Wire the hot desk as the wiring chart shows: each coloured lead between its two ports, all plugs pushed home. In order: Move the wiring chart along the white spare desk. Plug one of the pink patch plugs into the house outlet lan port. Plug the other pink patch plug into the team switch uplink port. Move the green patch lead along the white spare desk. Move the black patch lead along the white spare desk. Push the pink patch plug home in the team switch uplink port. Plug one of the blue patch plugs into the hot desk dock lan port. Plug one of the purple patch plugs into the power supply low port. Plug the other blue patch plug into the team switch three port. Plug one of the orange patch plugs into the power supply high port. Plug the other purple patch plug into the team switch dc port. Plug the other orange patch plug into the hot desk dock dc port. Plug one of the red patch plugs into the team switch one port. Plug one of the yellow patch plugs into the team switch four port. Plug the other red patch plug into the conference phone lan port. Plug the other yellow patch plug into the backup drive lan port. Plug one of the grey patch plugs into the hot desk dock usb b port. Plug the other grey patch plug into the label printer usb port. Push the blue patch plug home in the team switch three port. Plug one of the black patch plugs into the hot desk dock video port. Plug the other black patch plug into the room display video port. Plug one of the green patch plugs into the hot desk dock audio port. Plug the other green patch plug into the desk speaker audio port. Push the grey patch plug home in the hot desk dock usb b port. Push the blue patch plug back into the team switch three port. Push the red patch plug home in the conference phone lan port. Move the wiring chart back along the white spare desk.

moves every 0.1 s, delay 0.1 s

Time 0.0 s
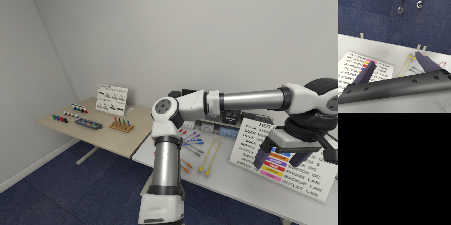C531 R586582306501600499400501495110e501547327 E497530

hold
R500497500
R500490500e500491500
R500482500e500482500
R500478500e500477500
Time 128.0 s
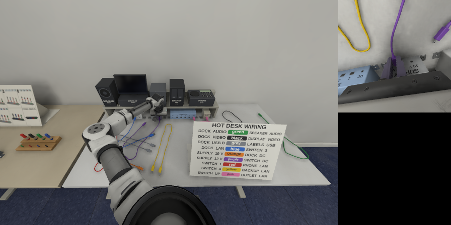C543 R483660400499597523400499498011e438587309 E500543

R500501500
hold
R499501500500500500500
hold
hold
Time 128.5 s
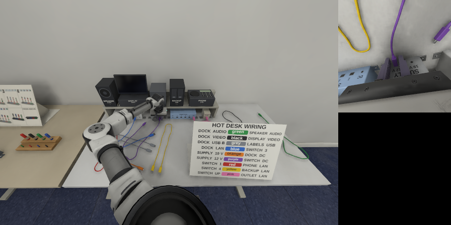C543 R483660400499597523400499499023e438588310 E500543

hold
hold
R501488498e498490499
R500474495500502500500e495483497
R498462489500508500500e489480490
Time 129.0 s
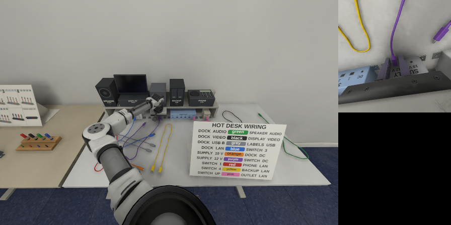C543 R483657399499597523400499499023e437584309 E500543

R497459483500515500503e484480484
R493467474500523500500
R490480466499529500500
R488491462499532500500e475499466
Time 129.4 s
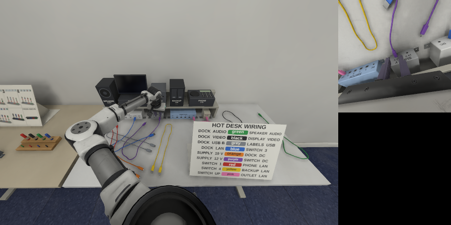C543 R481643393503597523402499519023e431578303 E500543

R488498460500533500500e477502465
R489505461500533499500e480506466
R490511463499533499500
R491519471499529500500
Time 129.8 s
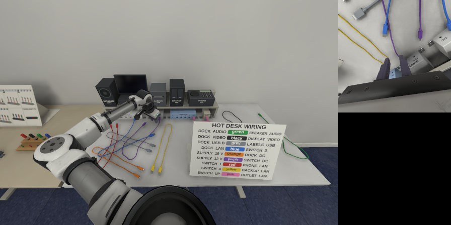C543 R476641374516597517425500566026e420580285 E500543

R493524479499524500500
R496523486499517500500
R497518492499511500500
R499510497500505500500e500502499
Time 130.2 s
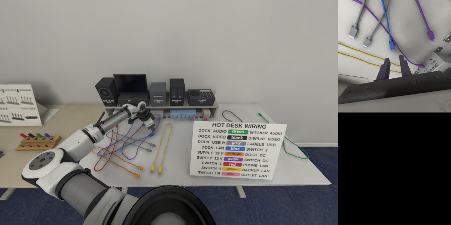C543 R474650366520597511450501586026e418586280 E500543

hold
hold
hold
R497507498499500501500
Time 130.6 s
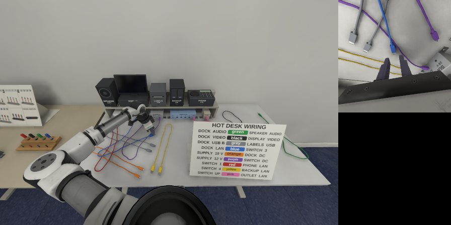C543 R473652366521597510452501588026e418586280 E500543

R494514496499501502500
R493519496499501503500
R494520497499501502500
R497517498
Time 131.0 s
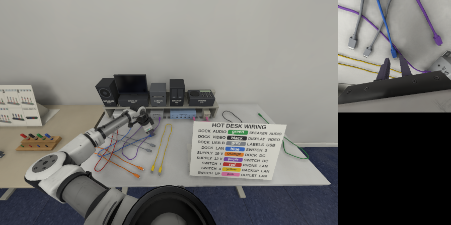C543 R472657364518598509453501588026e418588280 E500543

R498511500500500501500
R499505500
R500502500
hold
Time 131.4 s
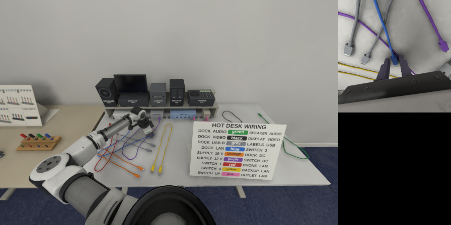C543 R471662364517598508453501588026e419591280 E500543

R500500500500500500474
hold
hold
hold
hold
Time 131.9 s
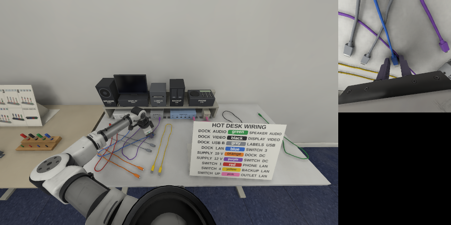C543 R471662364517598508453501588022e419591280 E500543

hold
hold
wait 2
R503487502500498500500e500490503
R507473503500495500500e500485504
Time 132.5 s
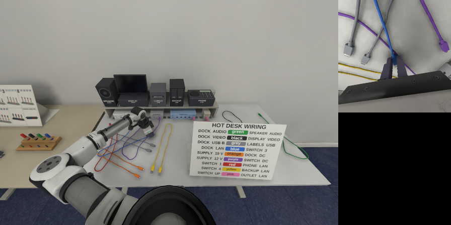C543 R471661364517598508452501588013e419589280 E500543

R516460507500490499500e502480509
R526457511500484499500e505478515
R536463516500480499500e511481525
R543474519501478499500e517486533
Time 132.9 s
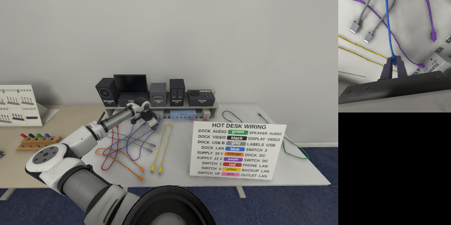C543 R479646368516598512438501578013e420583284 E500543

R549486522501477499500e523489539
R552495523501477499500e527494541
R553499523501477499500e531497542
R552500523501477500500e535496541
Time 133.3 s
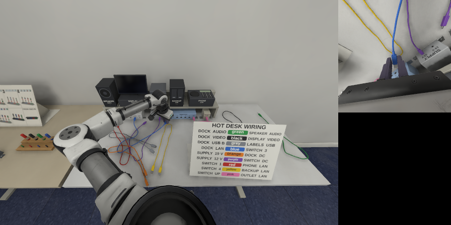C543 R502641378510598518413500550014e432578304 E500543

R552501523501478500500e540497541
R552505523501478499500
R548513522501477499500
R542524520501478500500
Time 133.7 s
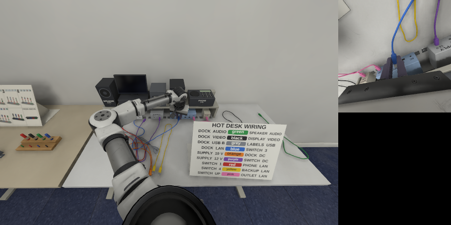C543 R521642387505598521403500523013e445577317 E500543

R530532518502482500500e536514522
R519535516502488500500e526514514
R509529512501493500500
R503521508
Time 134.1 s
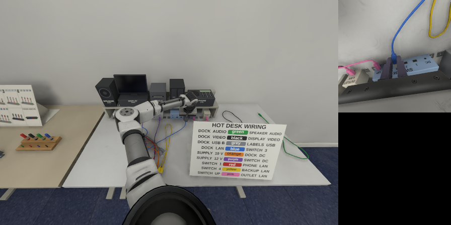C543 R532655394499597523400499500013e460582327 E500543

R501510504
hold
hold
hold
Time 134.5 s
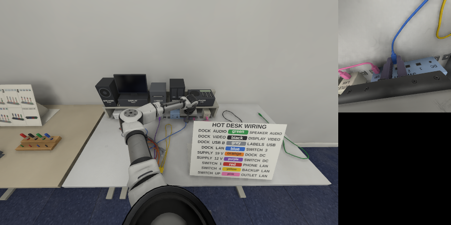C543 R533659396498597523400499499013e463586328 E500543

R499500500500499500500
hold
hold
R500500503
R500500506
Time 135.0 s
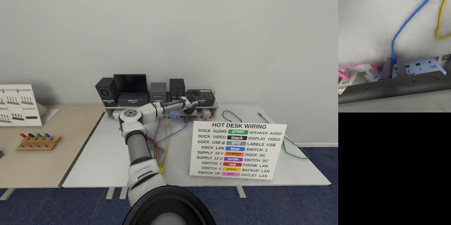C543 R533659396498597523400499498013e463586328 E500543

R500500506
R500500506
R501500505
R501500505
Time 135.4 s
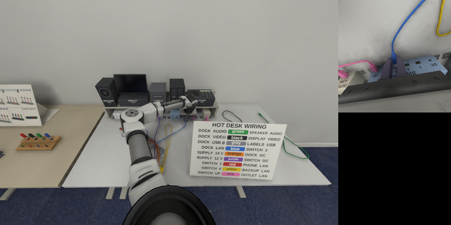C543 R532659398498597523400499498013e464586328 E500543

hold
hold
hold
hold
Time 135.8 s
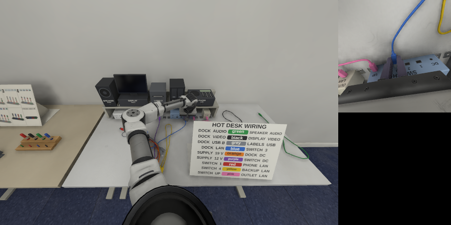C543 R533659399498597522400499498013e465586329 E500543

hold
R499499503
R499500506
R499500509
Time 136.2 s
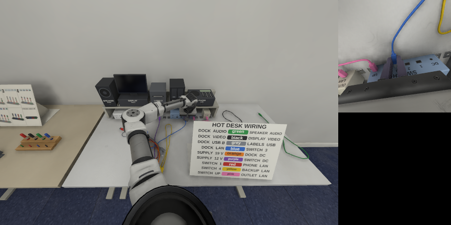C543 R533659399498598522400499498013e465587329 E500543

R499500512502500500500
R499500513
R499500513
hold
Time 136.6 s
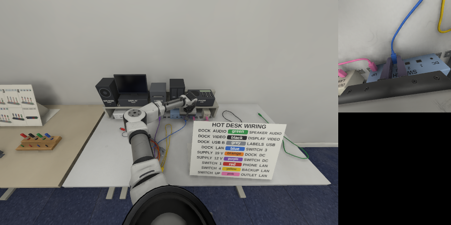C543 R533659400498598520400498499014e467587330 E500543

hold
R499500507
R499500504
R499500502e496496498
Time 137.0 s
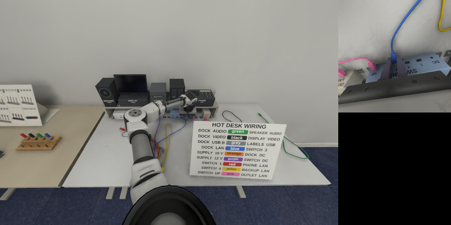C543 R533659401498598521400499499013e467587330 E500543

R499500500
hold
hold
hold
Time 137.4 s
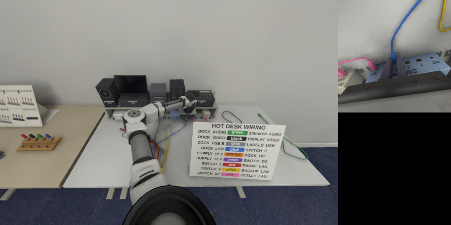C543 R533660400499597523400499499013e466587329 E500543

R499500502499500500500
R499500505498500500500
R499500507498500500500
R499500509499499500500
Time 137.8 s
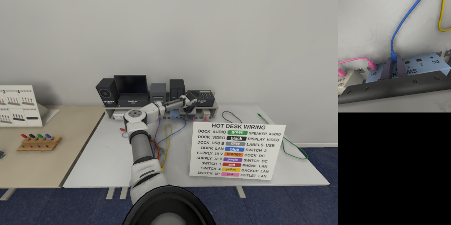C543 R533660401499598520400499499013e467588330 E500543

R499501509500499500500
hold
R499501508503500500500
R499501508505500500500
R499502508507500500500
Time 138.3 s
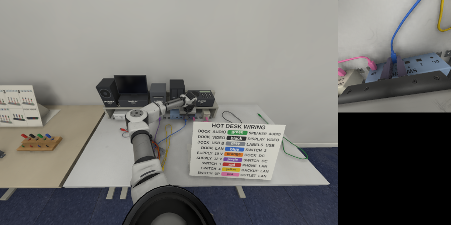C543 R533660401499598518400499499013e468588330 E500543

R499502508508500500500
R499502508507500500500
R499502508506500500500
R499502508504500500500
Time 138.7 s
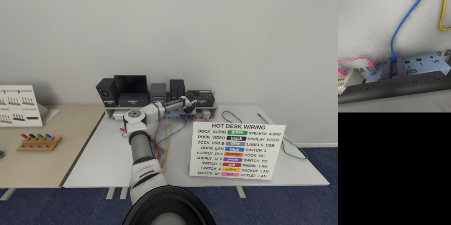C543 R533660401498597524400499499013e466588329 E500543

R499501507501499499500
R499501505500499499500
R499501502500500500500
R499501502500500500500
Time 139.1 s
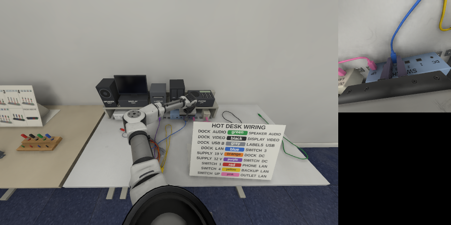C543 R533660401499597523400499499013e466588329 E500543

hold
hold
R499501500
R499501498
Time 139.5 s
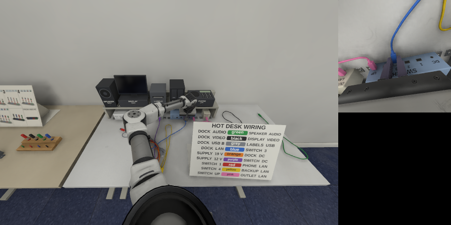C543 R533660401499597523400499499013e466588329 E500543

hold
hold
R499501499500500500512
R499501500
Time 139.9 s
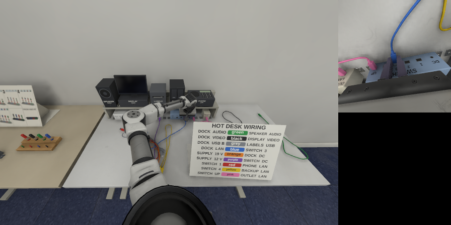C543 R533660401499597524400499499013e465588329 E500543

hold
hold
hold
hold
hold
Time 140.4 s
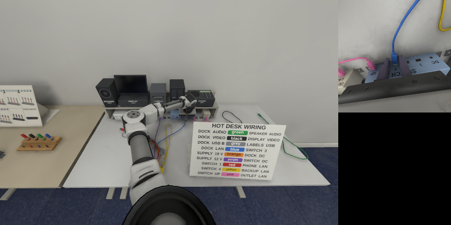C543 R532660401499597524400499499025e465588328 E500543

hold
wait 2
R501501500e502496502
Re502496502
hold
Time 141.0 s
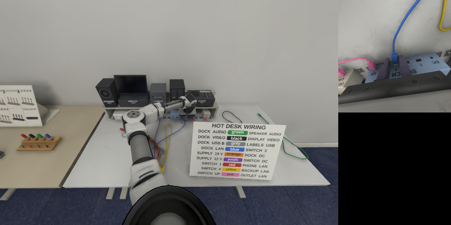C543 R533660401499597524400499499025e465587329 E500543

R500499500
hold
R500500500500500500475
R499500500
R498500500
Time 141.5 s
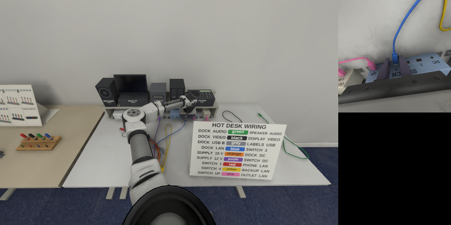C543 R533660401499597524400499499025e465586329 E500543

R498500500
hold
hold
hold
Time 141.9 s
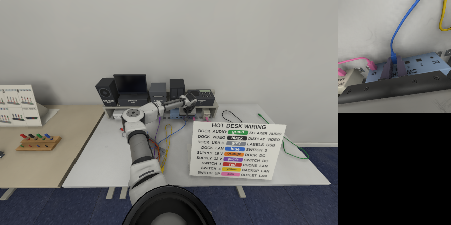C543 R532660401499597524400500499013e465586329 E500543

hold
R498501503
R499501507
R499501511
R499501514
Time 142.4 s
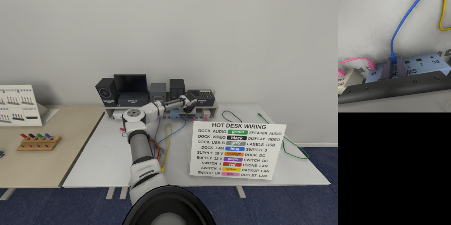C543 R533660401499597522400499499013e467587330 E500543

R498501514
R498501514
R498501514
hold
